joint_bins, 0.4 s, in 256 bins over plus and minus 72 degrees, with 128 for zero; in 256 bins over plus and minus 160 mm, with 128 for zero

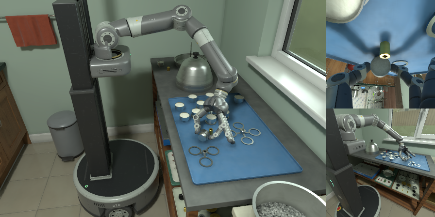R joints -5 76 -53 84 1 59 -7, 476 -427 822, -47 -48 -75, 72 -70 0, 46, tips 0 -36 175, 30 122 160, 0 33 177, -30 123 158. Torso joints 782. Base. Camera 178 -1257 1508, 11 84 -54, 99 -14 -2

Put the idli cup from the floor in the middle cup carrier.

133 115 132 134 132 123 120 52 128 128 128 128 128 128 128 128 128 128 128 128 128 128 128 128
